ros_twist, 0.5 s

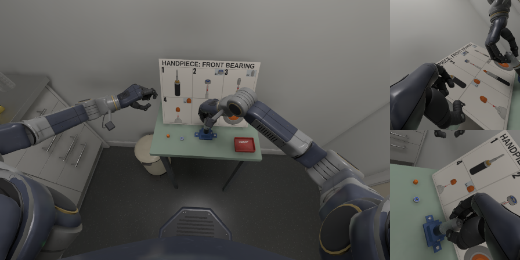R 498 -30 118, 0 -1 -100, 72 69 -1, 19, tips 15 31 124, 22 65 125, 4 64 125, -12 60 122, -27 61 109. L 559 201 162, 37 -60 -71, -37 60 -71, 16, tips 17 -25 106, 17 -69 108, 6 -43 75, -10 -40 66, -22 -39 59. Base. Head 3 58. Camera 102 4 693, 52 2 -85, 5 -100 0

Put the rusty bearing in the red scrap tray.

right_twist: {linear: {x: 0.000, y: 0.000, z: 0.004}, angular: {x: -0.01, y: 0.00, z: 1.41}}
right_gripper: {position: 0.004}
right_thumb: {thumb_x: 0.000, thumb_y: 0.000, thumb_z: 0.000}
right_index: {index_x: 0.000, index_y: 0.000, index_z: 0.000}
right_middle: {middle_x: 0.000, middle_y: 0.000, middle_z: 0.000}
right_ring: {ring_x: 0.000, ring_y: 0.000, ring_z: 0.000}
right_little: {little_x: 0.000, little_y: 0.000, little_z: 0.000}
left_twist: {linear: {x: 0.001, y: 0.000, z: -0.001}, angular: {x: 0.00, y: 0.00, z: 0.00}}
left_gripper: {position: 0.016}
left_thumb: {thumb_x: 0.000, thumb_y: 0.000, thumb_z: 0.000}
left_index: {index_x: 0.000, index_y: 0.000, index_z: 0.000}
left_middle: {middle_x: 0.000, middle_y: 0.000, middle_z: 0.000}
left_ring: {ring_x: 0.000, ring_y: 0.000, ring_z: 0.000}
left_little: {little_x: 0.000, little_y: 0.000, little_z: 0.000}
cmd_vel: {linear: {x: 0.000, y: 0.000}, angular: {z: 0.000}}
head: {pan: 0.00, tilt: 0.00}
